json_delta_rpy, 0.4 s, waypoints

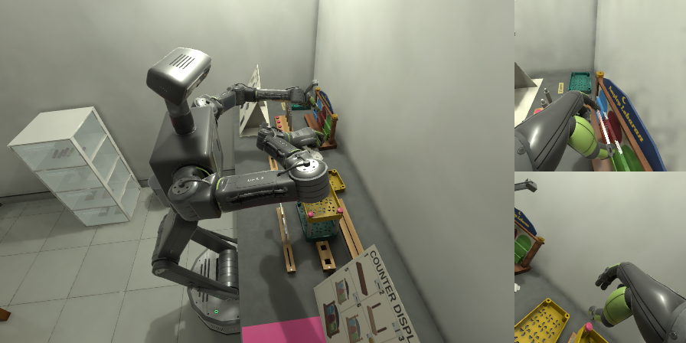R 457 82 287, 52 13 -85, 82 21 53, 39, tips 15 20 124, 23 74 125, 7 74 125, -10 40 66, -21 39 59. L 600 542 183, 66 1 -75, 1 -100 0, 47, tips 15 -4 124, 15 -87 125, 6 -45 64, -10 -42 57, -22 -42 52. Base. Camera 226 -681 925, 0 72 -69, 99 -9 -8

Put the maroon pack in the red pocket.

{"right": {"position": {"x": -2.6, "y": 4.2, "z": -0.8}, "rotation": {"roll": 0.2, "pitch": -0.4, "yaw": 0.7}, "thumb": {"thumb_x": 0.1, "thumb_y": -0.1, "thumb_z": 0.0}, "middle": {"middle_x": 0.0, "middle_y": 0.1, "middle_z": 0.0}, "ring": {"ring_x": -0.1, "ring_y": -0.4, "ring_z": -0.6}, "little": {"little_x": 0.2, "little_y": 0.2, "little_z": -0.8}}, "left": {"position": {"x": 2.3, "y": 2.0, "z": -4.7}, "rotation": {"roll": 0.1, "pitch": 0.0, "yaw": 0.1}, "grip": 0.34, "thumb": {"thumb_x": -0.2, "thumb_y": -8.3, "thumb_z": 0.3}, "index": {"index_x": -0.1, "index_y": 8.0, "index_z": 0.1}, "middle": {"middle_x": 0.0, "middle_y": -0.2, "middle_z": 0.7}, "ring": {"ring_x": -0.1, "ring_y": 0.6, "ring_z": 0.2}, "little": {"little_x": 0.4, "little_y": 0.4, "little_z": 0.2}}, "base": {"forward": 0.0, "left": 0.1, "turn_left": 0.0}}
